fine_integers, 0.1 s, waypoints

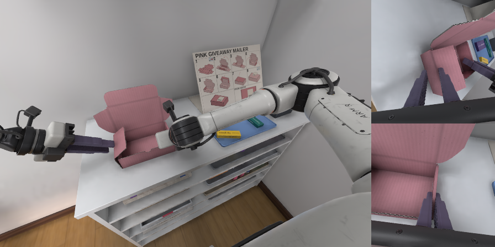R 518 -117 32, 65 0 -76, 1 -100 1, 6. L 534 109 64, 20 -70 -69, -16 -71 68, 28. Base. Head -22 42. Camera 146 -31 450, 69 -28 -67, -37 -93 0
51800,-11736,3195,29426,191,10951,592,53368,10926,6361,23469,-984,3166,2767,0,0,0,-3843,7342

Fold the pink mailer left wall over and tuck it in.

51736,-11625,2518,29553,287,10826,247,53429,10462,6653,23479,-974,3132,2775,3,13,3,-3812,7339
